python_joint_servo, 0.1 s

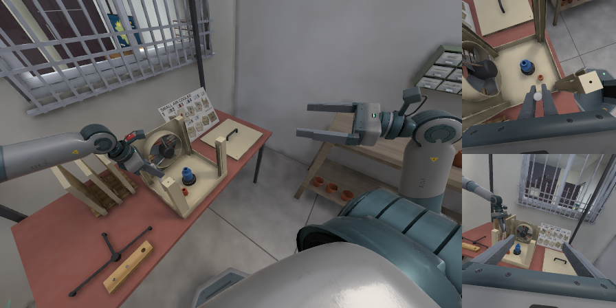R joints -17 42 73 140 -72 77 -18, 374 -436 506, 83 50 -23, 53 -84 9, 128. L joints 91 31 -103 102 -89 57 -7, 615 44 246, 8 -36 -93, -97 -24 1, 15. Torso joints 764. Base. Camera 123 -39 772, 61 -33 -72, -47 -88 0
right.servo_j([-0.305, 0.728, 1.270, 2.436, -1.265, 1.350, -0.309])
right.gripper.move(0.128)
left.servo_j([1.583, 0.548, -1.790, 1.773, -1.547, 0.990, -0.120])
left.gripper.move(0.015)
torso.move(0.764)
base.move(0.000, 0.000, 0.000)

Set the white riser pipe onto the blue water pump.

right.servo_j([-0.306, 0.717, 1.266, 2.435, -1.266, 1.352, -0.322])
left.servo_j([1.562, 0.370, -1.770, 1.545, -1.556, 0.984, -0.045])
left.gripper.move(0.000)
torso.move(0.768)
